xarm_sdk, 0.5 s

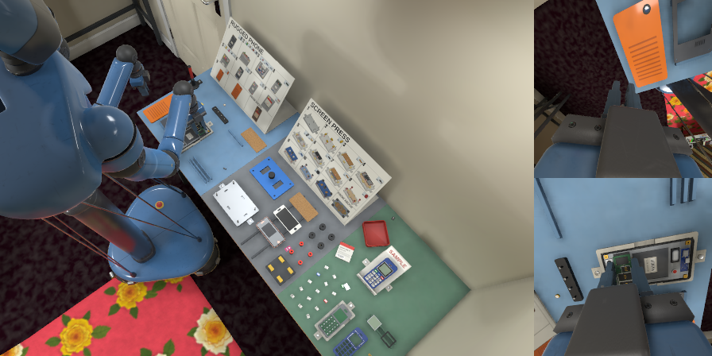R 429 71 32, 0 -21 -98, -100 -1 0, 30. L 334 342 90, 0 0 -100, -52 -85 0, 13. Base. Camera 146 -769 1407, 25 32 -92, 79 -61 0
right.set_servo_cartesian([428.7, 70.5, 32.4, 179.8, -12.1, -89.6])
right.set_gripper_position(267)
left.set_servo_cartesian([333.6, 342.0, 90.0, -179.9, -0.2, -31.6])
left.set_gripper_position(119)
base.move(0.0, 0.0, 0.0)

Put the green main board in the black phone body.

right.set_servo_cartesian([429.0, 70.1, 26.6, 179.8, -11.7, -89.6])
right.set_gripper_position(303)
left.set_servo_cartesian([333.7, 341.7, 90.1, -179.9, -0.2, -31.6])
base.move(0.0, 0.1, 0.0)
